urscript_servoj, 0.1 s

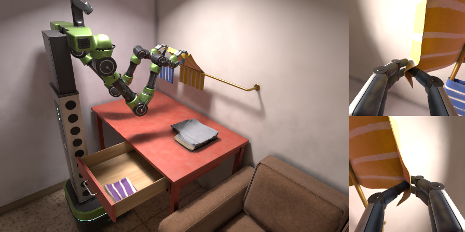R joints 7 27 135 10 -93 -3, 662 -247 1339, 94 7 33, -33 -2 95, 0, tips 0 -4 141, 12 5 144, -12 5 144. L joints -38 33 121 -39 -91 17, 647 -22 1339, 95 6 32, 32 2 -95, 0, tips 0 7 147, 12 -5 148, -12 -5 148. Torso joints 598. Base. Camera -394 -1556 1747, 53 70 -47, 81 -58 4
servoj([0.1199, 0.4659, 2.3516, 0.1780, -1.6154, -0.0609]) # right
rq_move(255) # right
set_thumb([0.000, -0.004, 0.141]) # right
set_index([0.012, 0.005, 0.144]) # right
set_middle([-0.012, 0.005, 0.144]) # right
servoj([-0.6636, 0.5705, 2.1186, -0.6730, -1.5927, 0.2971]) # left
rq_move(255) # left
set_thumb([0.000, 0.007, 0.147]) # left
set_index([0.012, -0.005, 0.148]) # left
set_middle([-0.012, -0.005, 0.148]) # left
set_torso([0.598])
set_base([0.000, 0.000, 0.0000])

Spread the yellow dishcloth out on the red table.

set_thumb([0.000, 0.010, 0.134]) # right
set_index([0.012, -0.006, 0.138]) # right
set_middle([-0.012, -0.007, 0.139]) # right
servoj([-0.6639, 0.5697, 2.1186, -0.6737, -1.5918, 0.2975]) # left
set_thumb([0.000, -0.021, 0.130]) # left
set_index([0.012, 0.016, 0.137]) # left
set_middle([-0.012, 0.016, 0.137]) # left
set_base([0.000, 0.000, 0.0001])
